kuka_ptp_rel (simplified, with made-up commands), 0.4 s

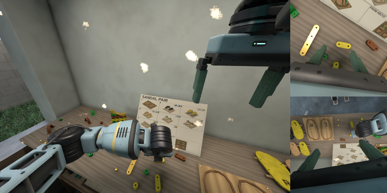R joints 148 28 -78 91 -57 115 -107, 412 -130 451, 0 0 -100, 0 100 0, 110. L joints 101 14 -84 102 -125 97 91, 503 13 92, 38 6 -92, 11 -99 -2, 66. Torso joints 427. Base. Camera 194 15 548, 89 15 -43, 16 -99 0

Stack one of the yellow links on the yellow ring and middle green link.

R: PTP_REL {A1 -0.01, A2 0.08, A3 0.01, A4 0.05, A5 0.00, A6 0.00, A7 -0.02}
L: PTP_REL {A1 -2.03, A2 -3.11, A3 -1.93, A4 -4.33, A5 -3.04, A6 -2.55, A7 0.30}
